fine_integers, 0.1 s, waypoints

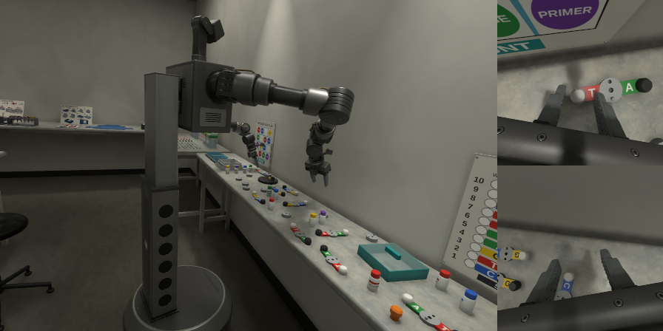R 559 -348 135, 50 9 -86, 17 -99 0, 58. L 685 324 44, 35 -21 -91, -53 -85 0, 42. Base. Camera -413 -1086 467, 57 79 -24, 82 -56 9
55917,-34795,13532,-29752,-2540,-8084,5765,68466,32383,4432,28521,-8148,6092,4162,0,0,0

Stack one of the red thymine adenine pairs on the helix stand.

55994,-34743,13504,-29751,-2547,-8079,5765,68691,32335,2908,28559,-8054,6085,4162,2,0,1
